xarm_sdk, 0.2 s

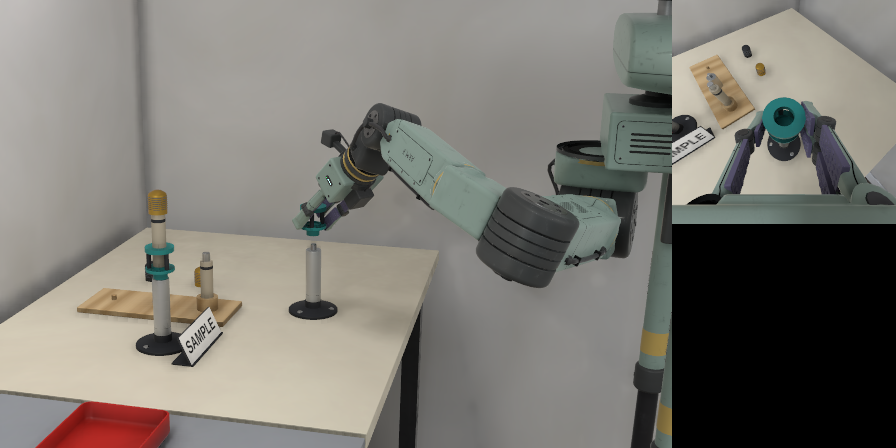R 674 -49 167, 58 -43 -69, -59 -81 0, 42. Base. Camera 310 1405 584, 21 -94 -28, -97 -22 1
arm.set_servo_cartesian([673.9, -49.3, 167.4, -179.9, -46.1, -36.4])
arm.set_gripper_position(297)
base.move(0.0, 0.0, 0.0)

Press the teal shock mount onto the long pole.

arm.set_servo_cartesian([672.9, -48.2, 154.4, -179.9, -46.1, -36.4])
arm.set_gripper_position(214)
base.move(-0.2, 0.2, 0.0)
